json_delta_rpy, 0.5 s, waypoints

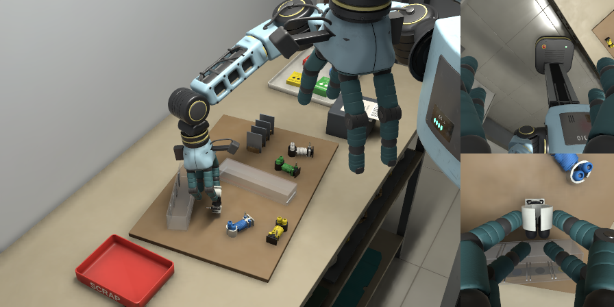R 469 -348 83, -12 13 -98, 43 90 7, 24, tips 19 -20 131, 19 20 131, -19 15 130, -19 -15 130. L 463 197 634, 0 0 -100, 0 -100 0, 112, tips 19 66 131, 19 -66 131, -19 -66 131, -19 66 131. Base. Camera 766 705 1040, -25 -75 -61, -95 32 0

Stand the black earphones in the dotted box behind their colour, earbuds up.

{"right": {"position": {"x": 0.2, "y": -0.2, "z": -15.4}, "rotation": {"roll": 0.0, "pitch": -0.1, "yaw": 0.0}, "grip": 0.08, "thumb": {"thumb_x": 0.0, "thumb_y": 3.1, "thumb_z": -0.7}, "index": {"index_x": 0.0, "index_y": -5.1, "index_z": -1.2}, "middle": {"middle_x": 0.0, "middle_y": -0.6, "middle_z": -0.3}, "ring": {"ring_x": 0.0, "ring_y": 0.3, "ring_z": -0.1}}, "left": {"position": {"x": -0.8, "y": 0.1, "z": 0.4}}, "base": {"forward": 0.2, "left": -0.1, "turn_left": 0.0}}
